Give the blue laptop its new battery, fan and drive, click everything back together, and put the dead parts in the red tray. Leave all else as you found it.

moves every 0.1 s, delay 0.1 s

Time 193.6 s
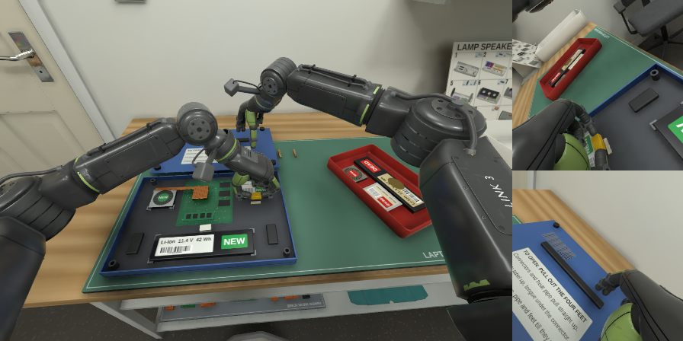C543 R497591387488599490467505594087t515496624i524598625m507598625r490540566l478539559e572545319 L504597332500600500400500493010t518471607i518437608m506455563r490457555l478458550e415568300 E493543

R497504523499520501500
R498507514500513501500
R499507506501507501500
L500499499
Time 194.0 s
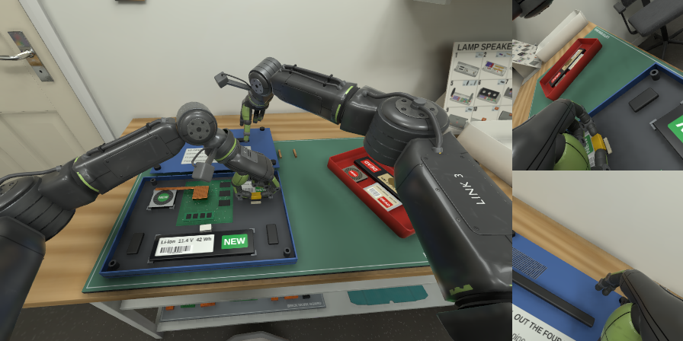C543 R496594397483598493492506600087t515496624i524598625m507598625r490540566l478539559e561545320 L504597332501600501400501493010t518471607i518437608m506455563r490457555l478458550e415568300 E493543

R500500499
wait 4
L499499499
hold
hold
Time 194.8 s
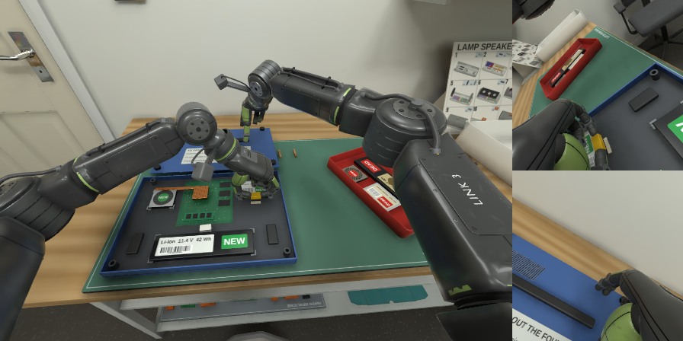C543 R496594397483598494493505600087t515496624i524598625m507598625r490540566l478539559e561546320 L503597332501600501400501493010t518471607i518437608m506455563r490457555l478458550e415568300 E493543

hold
L501501498500500501500t501488494i502513493
L501503498499500501500t501487494i503514493
L500505498i503514492
